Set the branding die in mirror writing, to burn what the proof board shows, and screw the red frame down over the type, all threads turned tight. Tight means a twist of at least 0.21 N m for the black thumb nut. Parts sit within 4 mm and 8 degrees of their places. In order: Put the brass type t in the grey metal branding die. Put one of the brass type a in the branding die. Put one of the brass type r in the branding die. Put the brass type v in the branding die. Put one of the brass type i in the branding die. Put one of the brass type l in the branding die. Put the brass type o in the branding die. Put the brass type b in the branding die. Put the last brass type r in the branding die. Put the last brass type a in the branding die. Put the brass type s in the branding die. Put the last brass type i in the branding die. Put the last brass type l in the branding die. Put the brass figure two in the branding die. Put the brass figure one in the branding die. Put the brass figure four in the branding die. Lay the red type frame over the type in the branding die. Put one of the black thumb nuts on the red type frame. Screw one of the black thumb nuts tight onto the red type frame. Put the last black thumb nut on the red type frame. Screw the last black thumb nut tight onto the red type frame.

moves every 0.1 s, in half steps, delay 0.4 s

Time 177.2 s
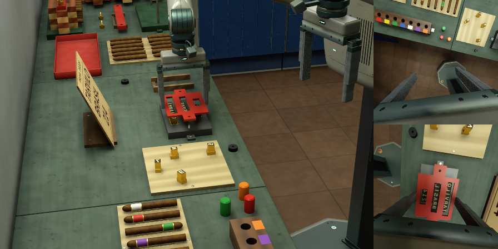C528 R493715678500600500401500484123e496628761 L574651565500600500449500586128e642603517

hold
hold
hold
hold
R502500501
R502504501
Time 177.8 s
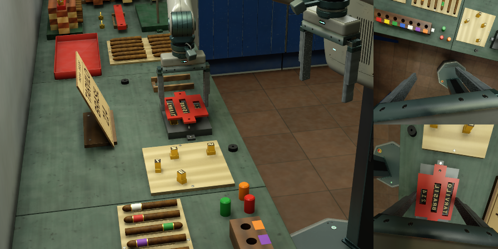C528 R493717678500600500401500484123e496628760 L574651565500600500449500586128e642603517

R502506501
R502508501
R502506501
R504506502
R502506501
R503506499
hold
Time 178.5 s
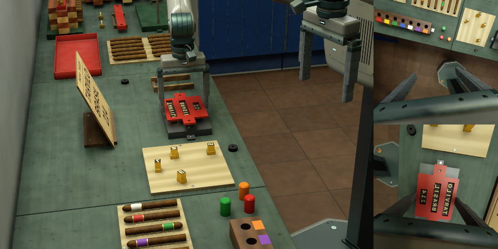C528 R493719678500600500401500484123e496628760 L574651565500600500449500586128e642603517

hold
hold
hold
R502504501
R502508501
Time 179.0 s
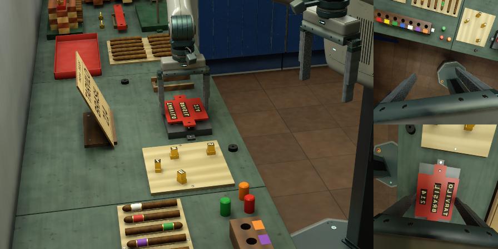C528 R493720678500600500401500484123e496629760 L574651565500600500449500586128e642603517

R502512501
R502512501
R502510501
R502508501
hold
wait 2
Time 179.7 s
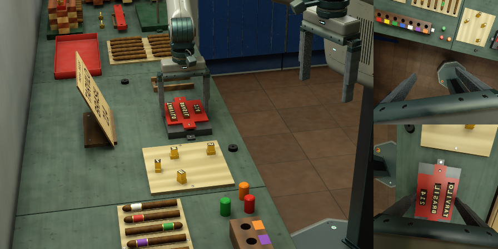C528 R493722678500600500401500484123e496630759 L574651565500600500449500586128e642603517

hold
R502500501500498500510
hold
R504496502
R504482502
R502466501
